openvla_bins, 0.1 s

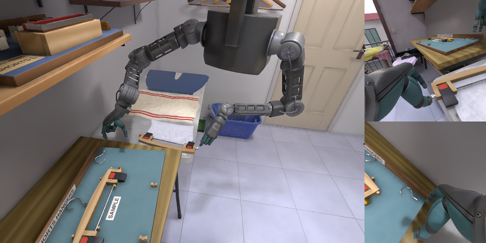R -315 69 957, 9 85 52, -99 13 -4, 54, tips 15 0 125, 15 93 125, 7 44 74, -10 40 66. L 106 114 1101, -48 72 50, 24 -44 87, 13, tips 15 -27 125, 15 -67 126, 7 -43 74, -10 -40 66. Base. Camera 1500, 4 -83 -56

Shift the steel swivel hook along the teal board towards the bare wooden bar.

126 135 121 135 138 140 143 128 128 128 128 128 128 128 128 128 128 128 128 128 128 128 128 128 128 35 128 128 128 128 128 128 128 128 128 128 128 128 128 128 128
